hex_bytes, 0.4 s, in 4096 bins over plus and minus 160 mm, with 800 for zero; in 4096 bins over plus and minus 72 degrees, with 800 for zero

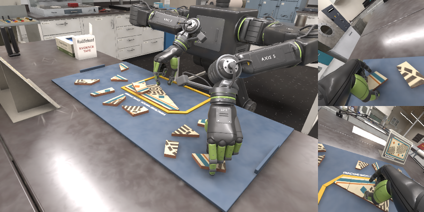R 27 317 744, -6 98 -21, -93 -13 -34, 16, tips 15 25 124, 15 69 126, 6 43 74, -10 40 66, -22 39 59. L 138 372 395, 0 100 -2, 12 2 99, 39, tips 15 -10 124, 15 -84 126, 7 -43 74, -10 -40 66, -21 -39 59. Base. Camera 399, 1 49 87, 100 -2 0

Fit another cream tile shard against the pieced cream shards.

7EF8237F68088037D6C527FF7BA7FE80284F8008008008008008008008008008007FF804808800800800AF77FF77C80080084F800800800800800800800800800800800800800
